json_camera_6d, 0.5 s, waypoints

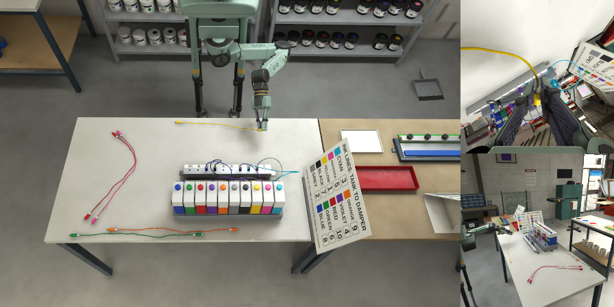R 153 -127 1606, 3 100 3, 87 -1 -49, 12. Base. Camera 1434, 3 -51 -86
{"arm": {"position": [0.153, -0.127, 1.606], "rotation": [0.491, -0.044, 0.870, 0.871, -0.009, -0.492], "gripper": 0.012}, "base": [0.000, 0.000, 0.000]}

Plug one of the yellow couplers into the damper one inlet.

{"arm": {"position": [0.160, -0.084, 1.564], "rotation": [0.998, 0.008, 0.066, 0.064, -0.372, -0.926], "gripper": 0.000}, "base": [0.000, 0.000, 0.000]}
